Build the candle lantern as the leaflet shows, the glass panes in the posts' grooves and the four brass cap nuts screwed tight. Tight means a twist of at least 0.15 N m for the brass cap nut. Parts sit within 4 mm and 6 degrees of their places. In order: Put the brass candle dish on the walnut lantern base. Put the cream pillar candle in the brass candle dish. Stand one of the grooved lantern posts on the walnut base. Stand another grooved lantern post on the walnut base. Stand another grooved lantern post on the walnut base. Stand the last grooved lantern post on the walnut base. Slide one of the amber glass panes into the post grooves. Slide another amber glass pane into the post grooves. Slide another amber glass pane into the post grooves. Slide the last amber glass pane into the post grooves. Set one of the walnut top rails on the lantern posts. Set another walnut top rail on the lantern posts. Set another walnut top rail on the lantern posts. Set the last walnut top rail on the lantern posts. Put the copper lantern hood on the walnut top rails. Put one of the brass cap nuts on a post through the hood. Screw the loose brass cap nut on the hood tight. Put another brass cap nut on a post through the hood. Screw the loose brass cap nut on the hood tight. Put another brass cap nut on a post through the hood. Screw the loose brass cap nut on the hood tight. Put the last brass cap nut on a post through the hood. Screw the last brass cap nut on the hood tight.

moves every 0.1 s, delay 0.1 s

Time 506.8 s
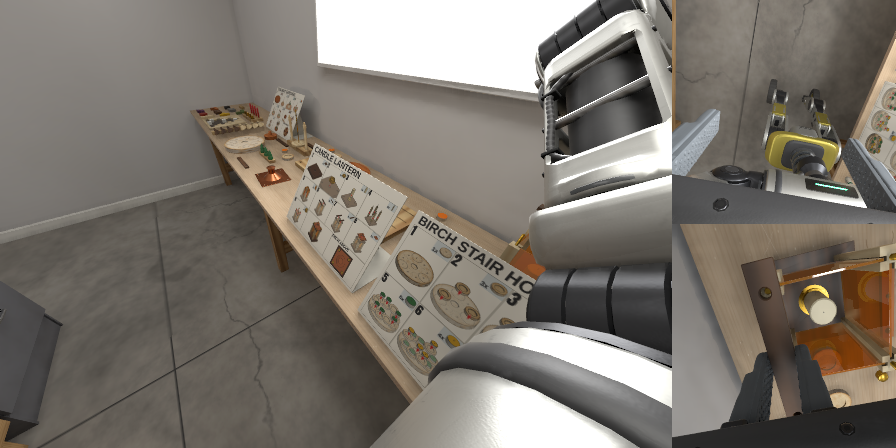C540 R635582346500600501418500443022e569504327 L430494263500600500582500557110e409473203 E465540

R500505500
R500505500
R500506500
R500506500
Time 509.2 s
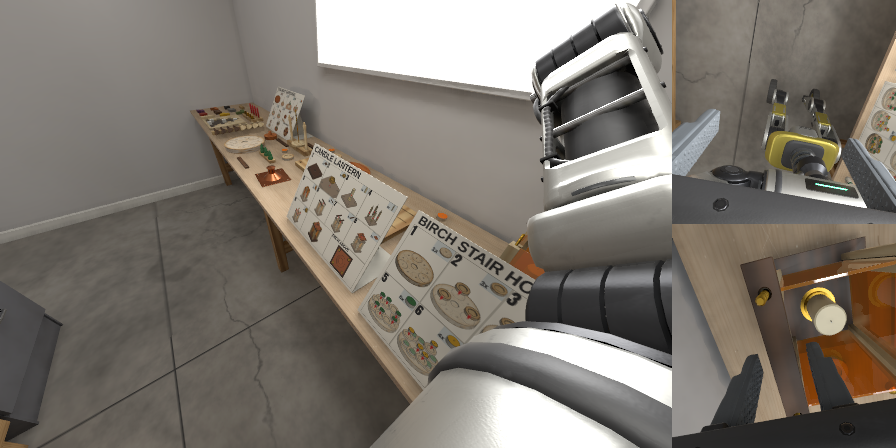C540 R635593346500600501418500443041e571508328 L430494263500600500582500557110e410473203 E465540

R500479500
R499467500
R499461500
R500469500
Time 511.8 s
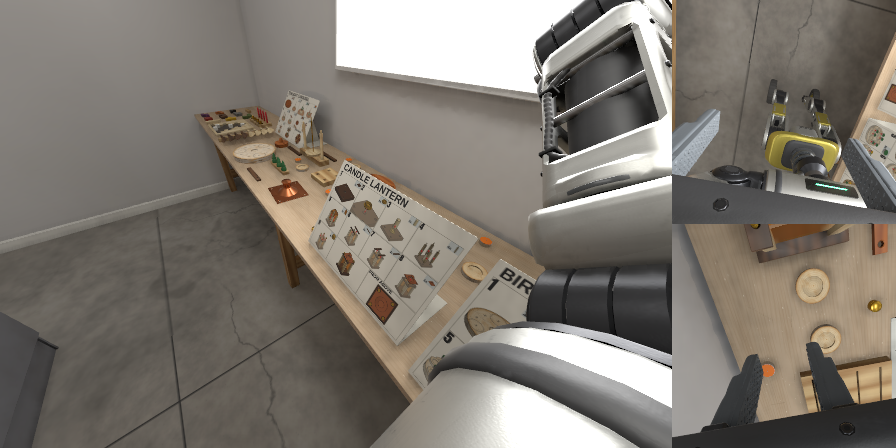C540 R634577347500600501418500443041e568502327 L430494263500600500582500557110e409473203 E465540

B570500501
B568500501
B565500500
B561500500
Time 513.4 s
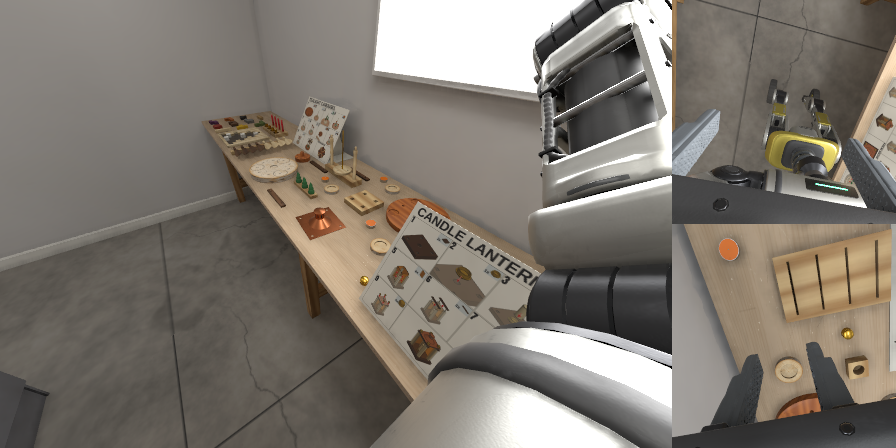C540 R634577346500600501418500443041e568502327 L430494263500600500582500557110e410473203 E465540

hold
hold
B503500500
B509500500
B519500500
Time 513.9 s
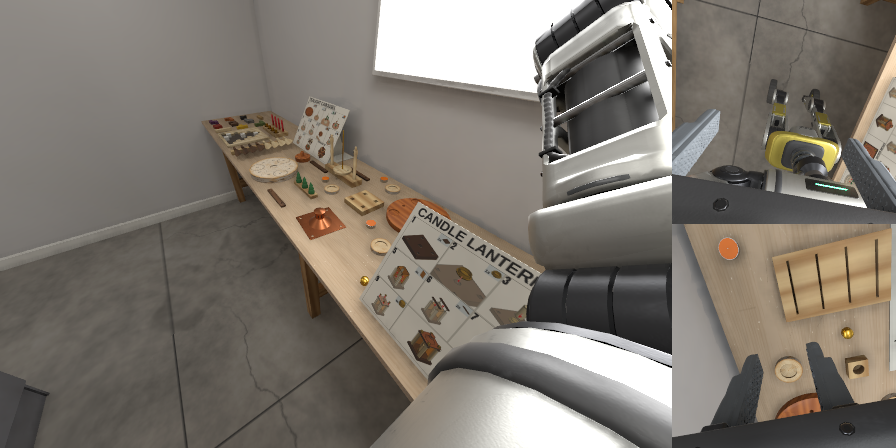C540 R634577347500600501418500443041e567502328 L430494263500600500582500557110e409473204 E465540

B529500500
B539500500
B547500500
B553500499
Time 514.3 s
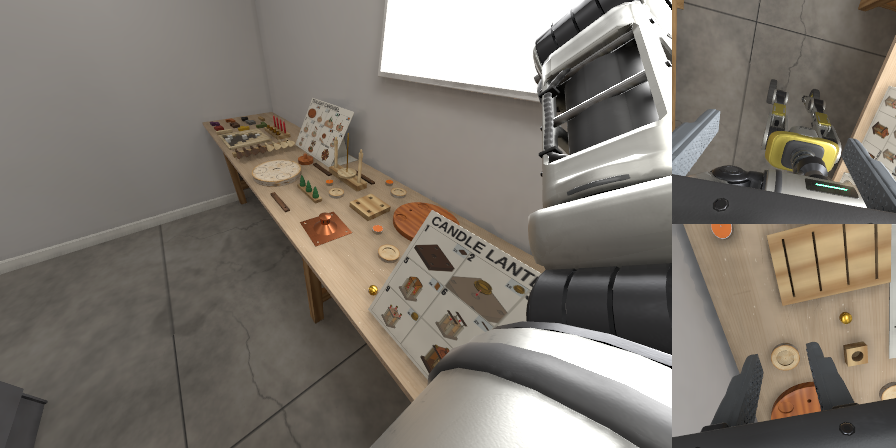C540 R634577347500600501418500443041e566502330 L430494263500600500582500557110e408473205 E465540

B559500499
B563500500
B567500500
B569500499
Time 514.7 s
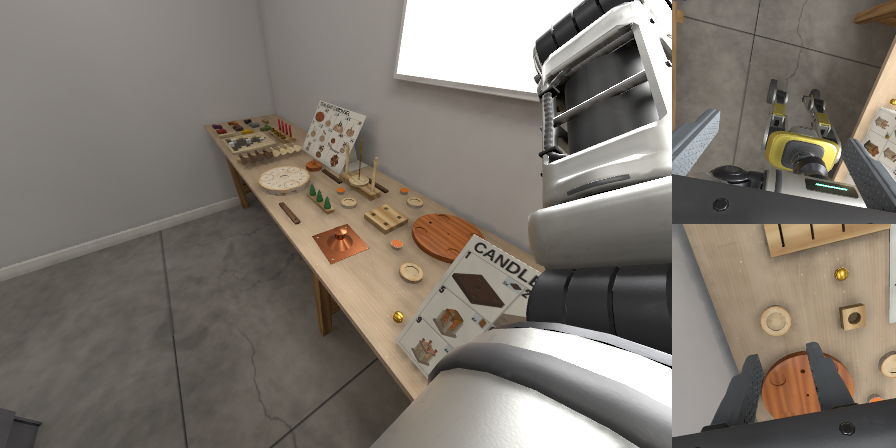C540 R634577347500600501418500443041e566502330 L430494263500600500582500557110e407473206 E465540

B569500499
B568500500
B566500500
B562500500
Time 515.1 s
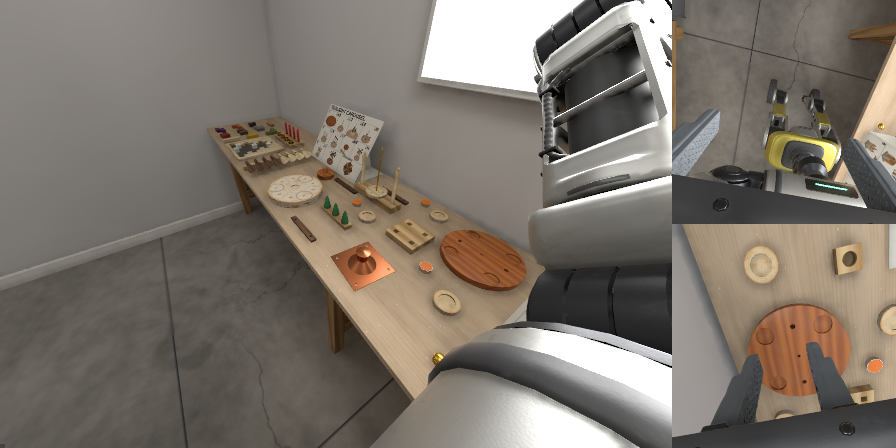C540 R634577347500600501418500443041e566502330 L430494263500600500582500557110e408473206 E465540

B557500499
B550500499
B543500500
B535500500
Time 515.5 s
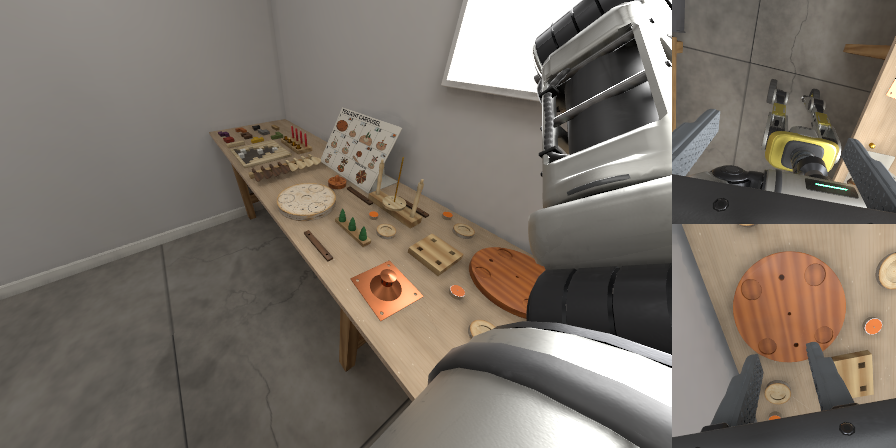C540 R634577346500600500418500443041e567502328 L430494263500600500582500557110e409473204 E465540

B526500500
B517500500
hold
hold
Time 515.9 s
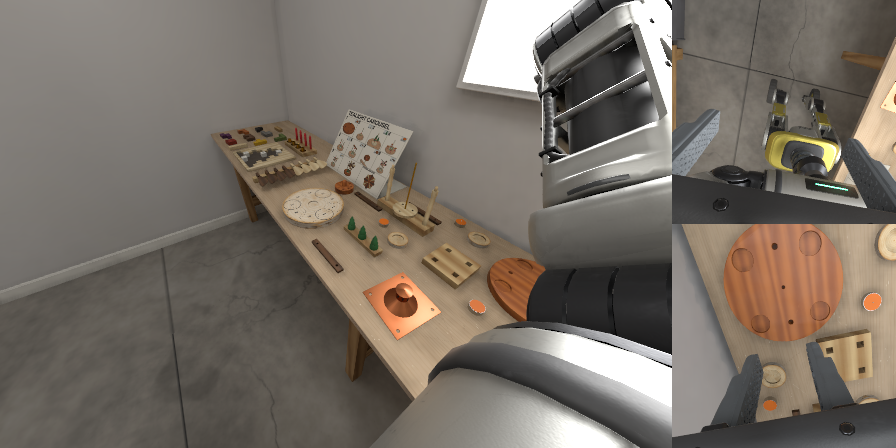C540 R634577346500600500418500443041e568502327 L430494263500600499582500557110e410473203 E465540

hold
hold
hold
hold
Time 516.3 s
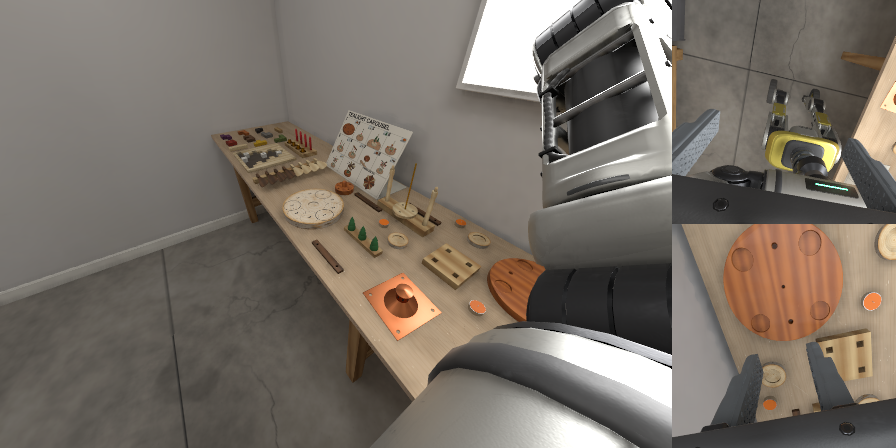C540 R634577347500600501418500443041e568502327 L430494263500600500582500557110e409473203 E465540

Re502496497
R500499500e504491494
R500499500e505490492
R493499501500500500496e498490495
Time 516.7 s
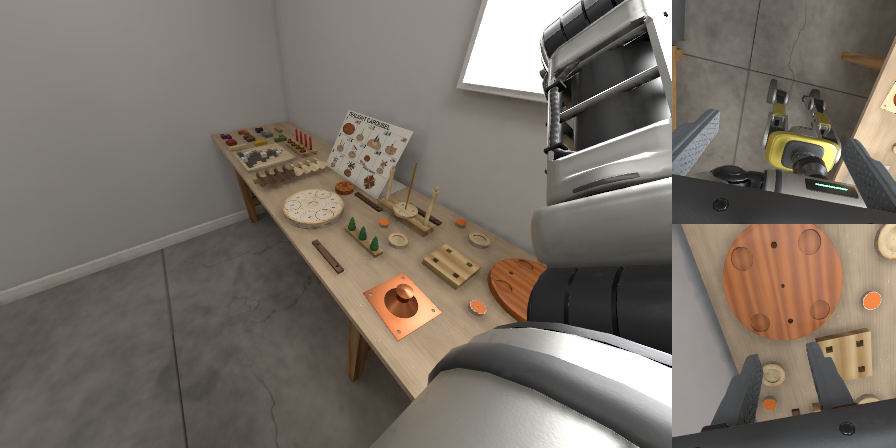C540 R634577347500600501418500443041e569500325 L430494263500600500582500557110e409474203 E465540

R480500503e485489499
R467500505
R456500507
R450499508
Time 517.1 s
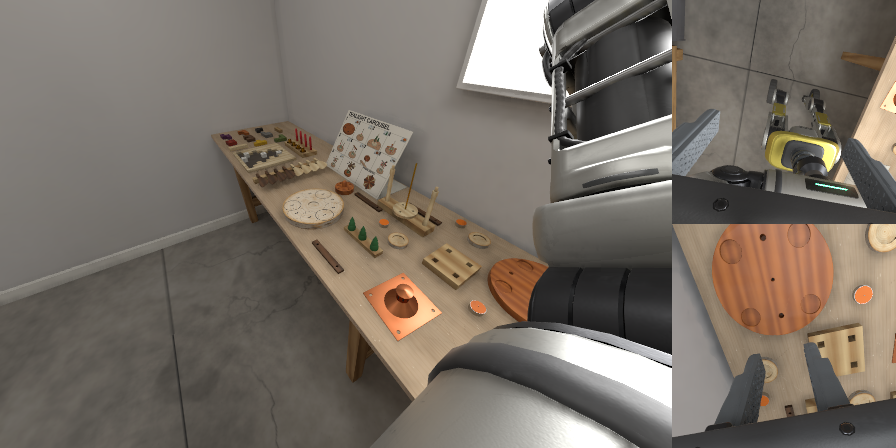C540 R624577348500600501418500443037e559494325 L430494263500600500582500557110e409473203 E465540

R448499508
R448500507
R448500507
R449500508e460494493
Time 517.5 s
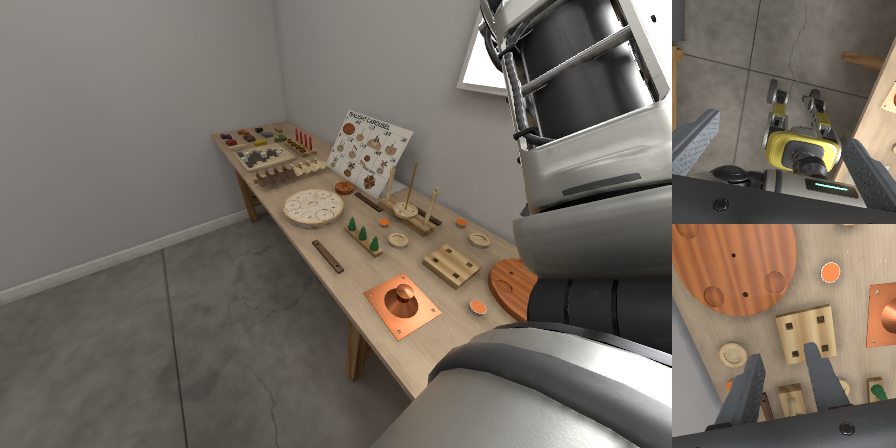C540 R602577351500600501418501443037e539491324 L430494263500600500582500557110e410473203 E465540

R449500508e461496491
R449500508e461498489
R448500508e462500488
R448500508e463501486
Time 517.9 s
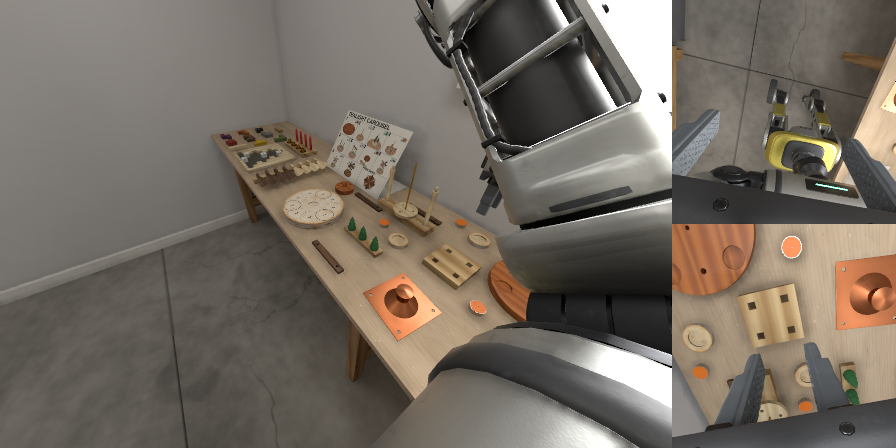C540 R579577355500600501418501443037e522490320 L430494263500600500582500557110e410473203 E465540

R448500508e464503485
R449500508e466505484
R449500508e468506483
R448500507e470507483
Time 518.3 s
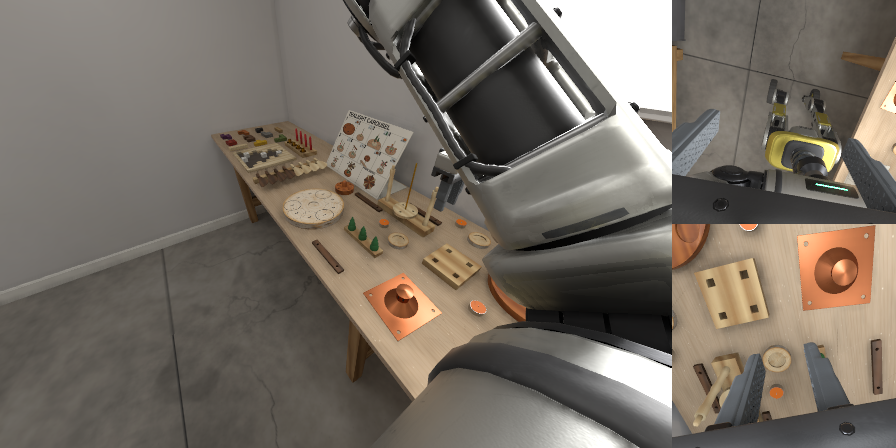C540 R557577358500600501418501443037e507492313 L430494263500600500582500557110e410473203 E465540

R448500508500501500500e472508483
R449500508
R448500508
R449503508
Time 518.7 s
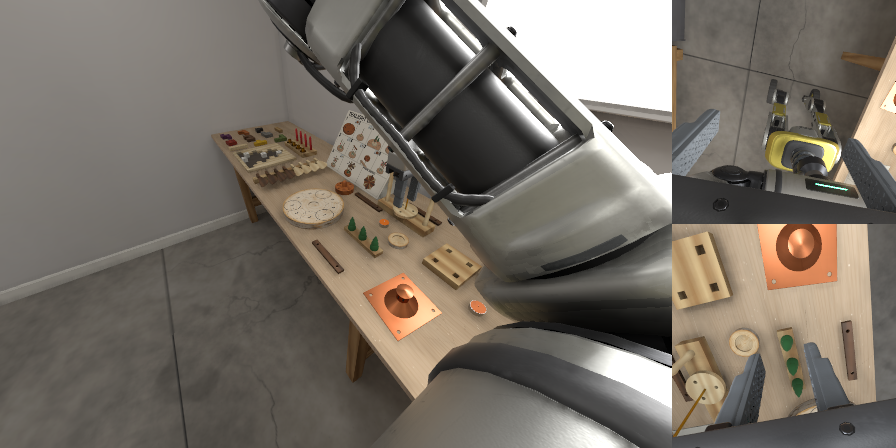C540 R535577362501600501417501444037e495496305 L430494263500600500582500557110e410473203 E465540

R449507508
R451514507e487512493
R454522507e493508498
R460529506e495512503
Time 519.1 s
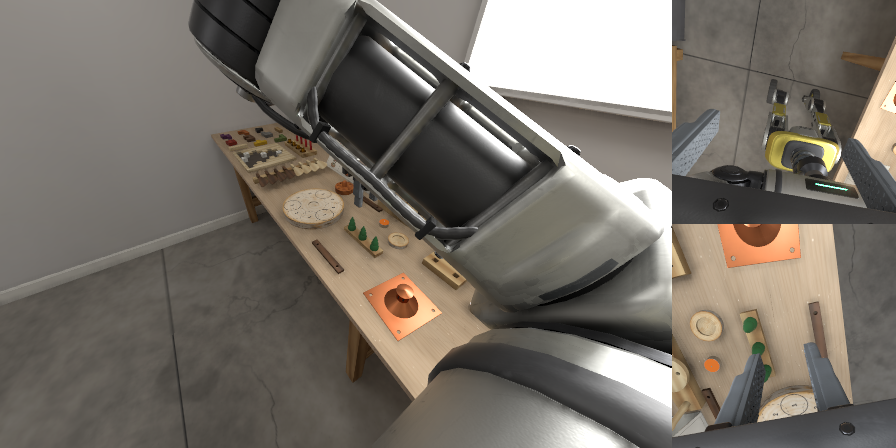C540 R513581365501600500417501444037e489501302 L430494263500600500582500557110e410473203 E465540

R466537505500500501500
R474543504
R482548503
R490550502
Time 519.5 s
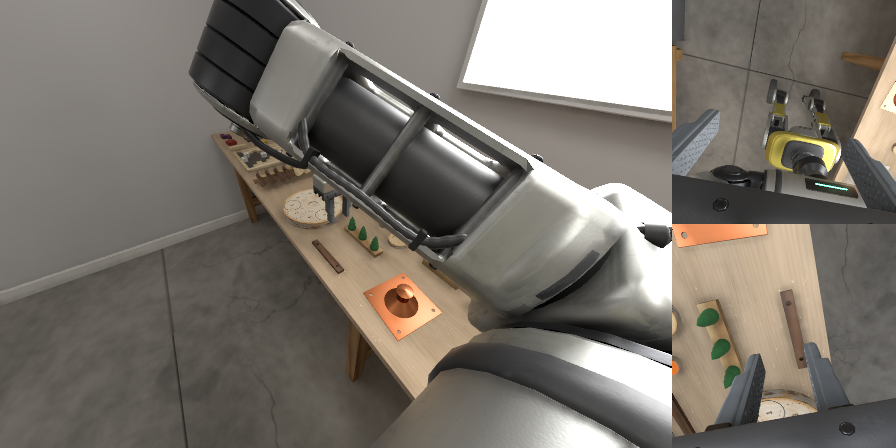C540 R499598367500600500417500444037e486512305 L430494263500600500582500557110e410473203 E465540

R496550501
R499544501
R500534500
R500521500500500500500
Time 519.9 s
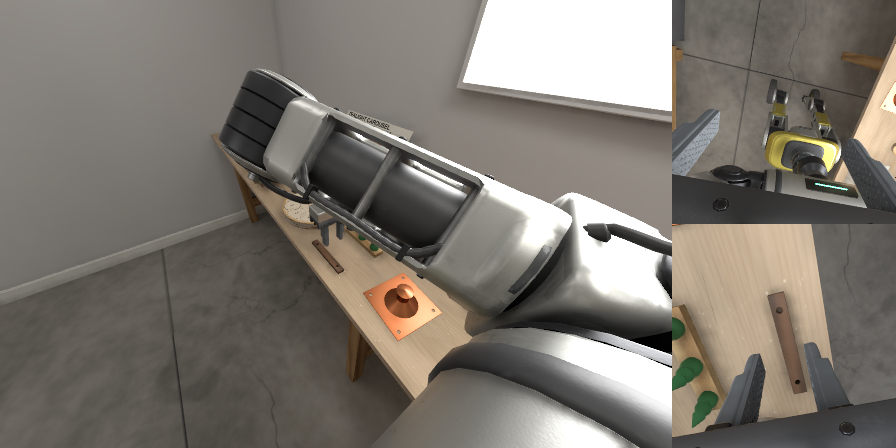C540 R497618367500600500417500444037e486523309 L430494263500600500582500557110e410473203 E465540

hold
R500501500
hold
hold
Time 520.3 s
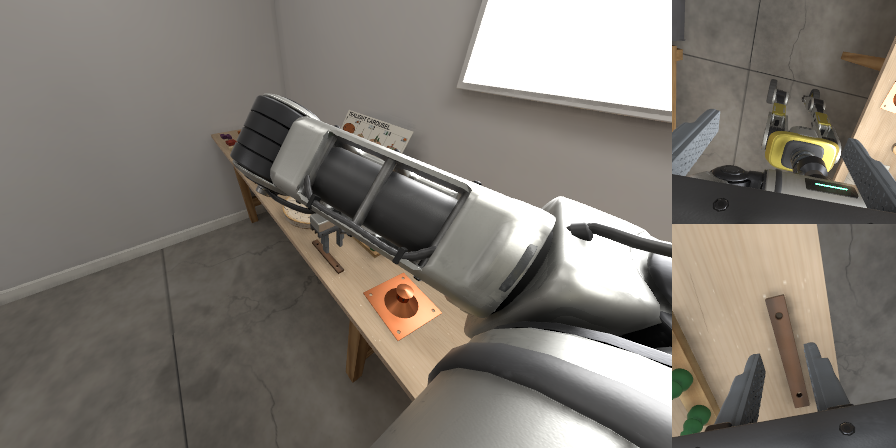C540 R497622367500600500417500444037e486525310 L430494263500600500582500557110e410473203 E465540

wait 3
R501499499
hold
R500500500
hold
R499501501
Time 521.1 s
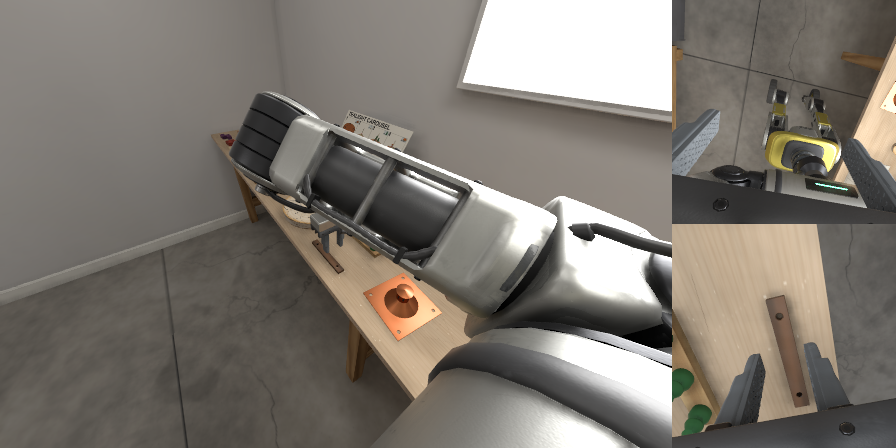C540 R497621367500600500417500444037e486524310 L430494263500600500582500557110e410473203 E465540

R495504508
R490510516
R488521518
R489530516
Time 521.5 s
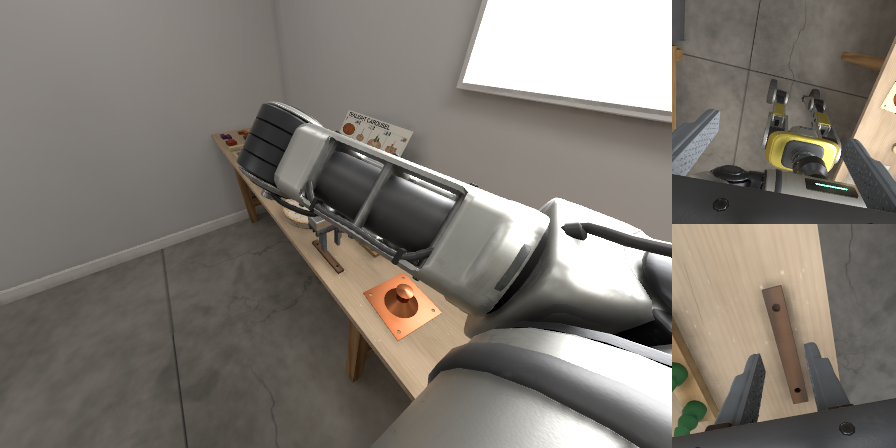C540 R494624372500600500417500444037e488531313 L430494263500600500582500557110e410473203 E465540

R494531510
R498527504
R500520500
R500513500
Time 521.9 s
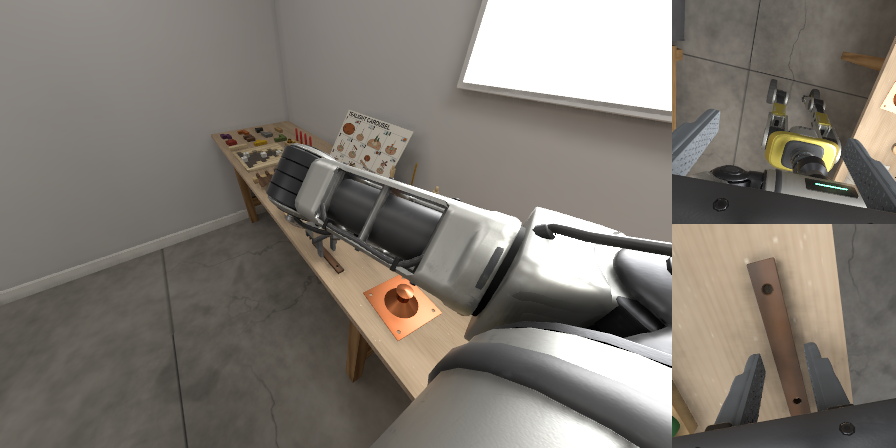C540 R492637375500600499417500444037e491541316 L430494263500600500582500557110e410473203 E465540

hold
R500502500
hold
hold
hold
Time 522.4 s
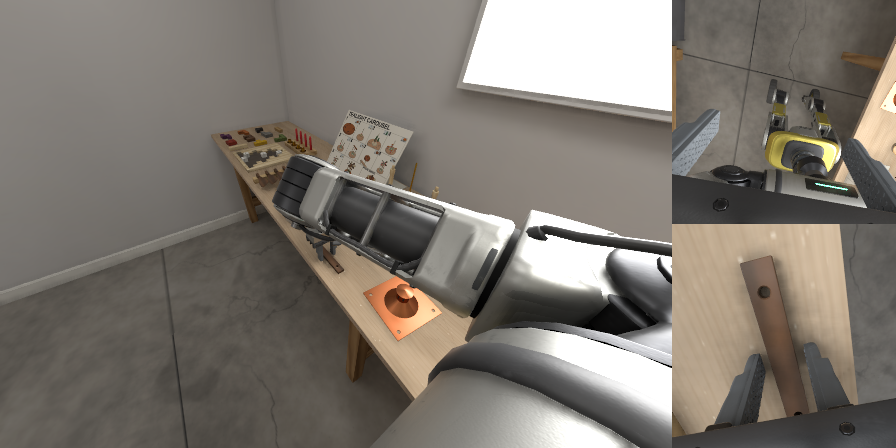C540 R492639375500600500417500444037e491542316 L430494263500600500582500557110e410473203 E465540

R500500500500499500464
hold
R500499500500500500500
hold
R500499500
